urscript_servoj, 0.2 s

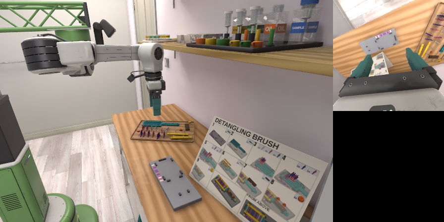R joints 104 101 -86 136 101 -85 39, 609 -278 326, -1 0 -100, 14 99 0, 94. Torso joints 536. Base. Camera 412 -997 620, 30 87 -38, 94 -34 -4
servoj([1.8195, 1.7652, -1.4961, 2.3681, 1.7604, -1.4892, 0.6838])
rq_move(0)
set_torso([0.536])
set_base([0.000, 0.000, 0.0000])

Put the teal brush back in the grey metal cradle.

servoj([1.7302, 1.7219, -1.5999, 2.4116, 1.6542, -1.4361, 0.8446])
rq_move(109)
set_torso([0.535])
set_base([0.000, 0.000, 0.0001])
